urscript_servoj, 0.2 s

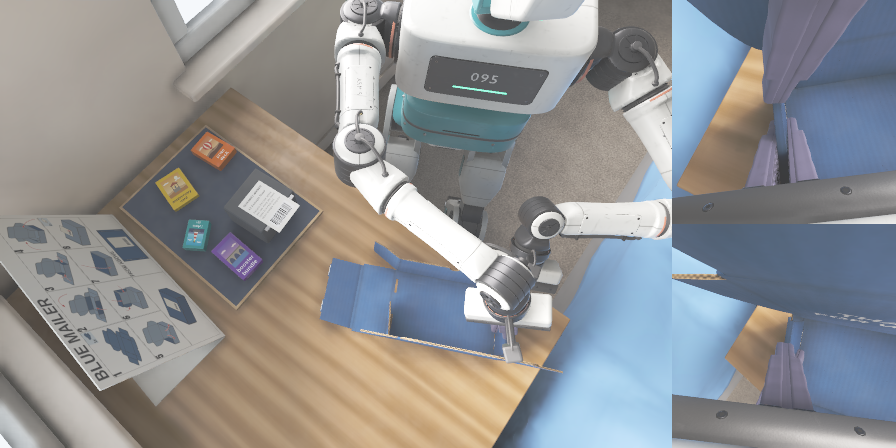R joints 95 -6 -89 52 -80 75 -123, 548 140 87, 8 33 -94, 2 -94 -33, 0. L joints 71 41 -81 120 -142 87 -102, 525 142 20, 62 2 -78, 1 -100 -1, 9. Torso joints 240. Base. Camera 712 -121 932, -35 -12 -93, -21 98 -5
servoj([1.6519, -0.1053, -1.5500, 0.9100, -1.4044, 1.3019, -2.1460]) # right
rq_move(255) # right
servoj([1.2382, 0.7089, -1.4169, 2.0979, -2.4761, 1.5108, -1.7813]) # left
rq_move(236) # left
set_torso([0.240])
set_base([0.000, 0.000, 0.0000])

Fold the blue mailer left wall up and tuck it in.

servoj([1.6648, -0.1155, -1.5598, 0.9058, -1.4121, 1.3208, -2.1364]) # right
rq_move(254) # right
servoj([1.2474, 0.7034, -1.4087, 2.1076, -2.4680, 1.5345, -1.7719]) # left
rq_move(202) # left
